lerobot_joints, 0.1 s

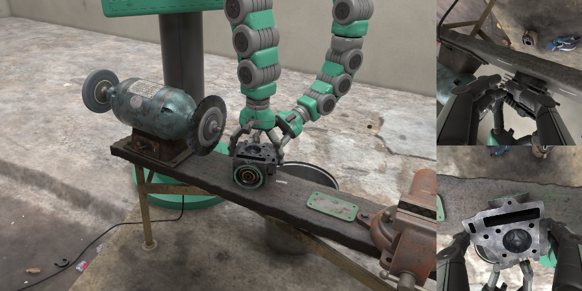R joints -33 27 8 16 -3 11 152, 651 47 510, 1 1 -100, -67 -75 -2, 121, tips 0 -70 146, 12 66 147, -12 70 146. L joints 37 34 -11 19 -95 -21 -61, 563 104 476, 21 -90 -39, 84 37 -39, 3, tips 0 4 144, 12 -21 146, -12 -11 144. Camera 1404 -304 1059, -81 26 -53, 31 95 0
{"right_j1.pos": -32.7, "right_j2.pos": 27.4, "right_j3.pos": 7.6, "right_j4.pos": 15.5, "right_j5.pos": -2.8, "right_j6.pos": 11.5, "right_j7.pos": 151.6, "right_grip.pos": 96, "right_thumb_x.pos": 0.0, "right_thumb_y.pos": -70.4, "right_thumb_z.pos": 146.2, "right_index_x.pos": 11.5, "right_index_y.pos": 66.4, "right_index_z.pos": 147.3, "right_middle_x.pos": -11.5, "right_middle_y.pos": 69.9, "right_middle_z.pos": 146.5, "left_j1.pos": 37.3, "left_j2.pos": 34.2, "left_j3.pos": -10.5, "left_j4.pos": 18.8, "left_j5.pos": -95.5, "left_j6.pos": -20.9, "left_j7.pos": -60.6, "left_grip.pos": 2, "left_thumb_x.pos": 0.0, "left_thumb_y.pos": 3.9, "left_thumb_z.pos": 143.5, "left_index_x.pos": 11.5, "left_index_y.pos": -21.2, "left_index_z.pos": 146.2, "left_middle_x.pos": -11.5, "left_middle_y.pos": -10.7, "left_middle_z.pos": 143.6}

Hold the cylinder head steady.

{"right_j1.pos": -32.7, "right_j2.pos": 27.2, "right_j3.pos": 7.6, "right_j4.pos": 15.7, "right_j5.pos": -2.9, "right_j6.pos": 11.4, "right_j7.pos": 151.7, "right_grip.pos": 84, "right_thumb_x.pos": 0.0, "right_thumb_y.pos": -43.9, "right_thumb_z.pos": 151.3, "right_index_x.pos": 11.5, "right_index_y.pos": 42.8, "right_index_z.pos": 150.9, "right_middle_x.pos": -11.5, "right_middle_y.pos": 45.9, "right_middle_z.pos": 150.9, "left_j1.pos": 37.3, "left_j2.pos": 34.1, "left_j3.pos": -10.5, "left_j4.pos": 18.8, "left_j5.pos": -95.4, "left_j6.pos": -20.9, "left_j7.pos": -60.6, "left_grip.pos": 0, "left_thumb_x.pos": 0.0, "left_thumb_y.pos": -5.2, "left_thumb_z.pos": 139.2, "left_index_x.pos": 11.5, "left_index_y.pos": -21.6, "left_index_z.pos": 146.3, "left_middle_x.pos": -11.5, "left_middle_y.pos": 0.2, "left_middle_z.pos": 138.5}
